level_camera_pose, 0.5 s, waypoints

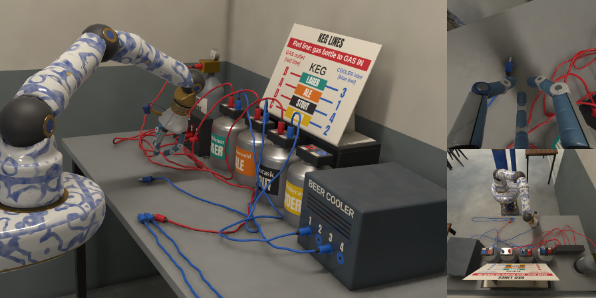R -159 610 1694, -37 91 18, 43 0 90, 22, tips 0 -19 146, 16 10 147, -17 10 146. Base. Camera 1478, 2 33 94, 100 -6 0
R460653673463591518543500590022t500500500i500500500m500500500 B500500500

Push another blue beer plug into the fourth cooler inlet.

R459671668473596507519498598022i501501499
